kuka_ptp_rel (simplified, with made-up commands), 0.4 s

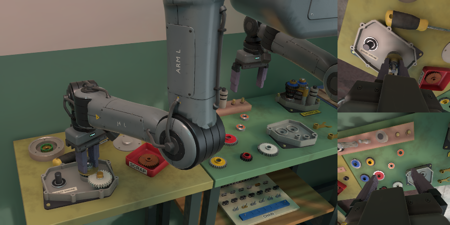R joints 0 -2 -1 101 -9 -101 10, 429 -221 156, 0 0 -100, 0 -100 0, 94. L joints -14 -3 23 99 -23 -83 25, 319 350 56, 0 0 -100, 42 -91 0, 26. Torso joints 646. Base. Camera -480 511 682, 78 -38 -50, -41 -91 5

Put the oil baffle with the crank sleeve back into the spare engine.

L: GRIP(40.4)
